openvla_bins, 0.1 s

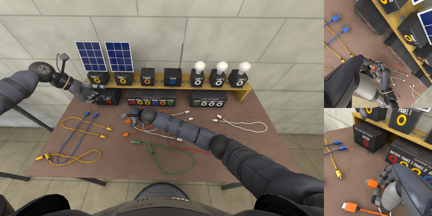R -176 78 718, -41 64 65, -28 -76 58, 4, tips 18 33 106, 18 60 108, 6 44 62, -10 42 56, -22 42 51. L -265 -69 585, 97 18 18, 24 -37 -90, 71, tips 15 12 123, 15 -104 124, 6 -44 74, -10 -40 66, -21 -39 60. Base. Head 0 53. Camera 654, 0 -61 -80

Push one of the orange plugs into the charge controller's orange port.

134 125 128 128 136 140 0 128 129 128 128 127 128 128 128 128 128 128 128 128 128 128 128 128 128 128 128 128 189 128 128 128 128 128 128 128 128 128 128 128 128 128 128 128 128 128 128 128 128
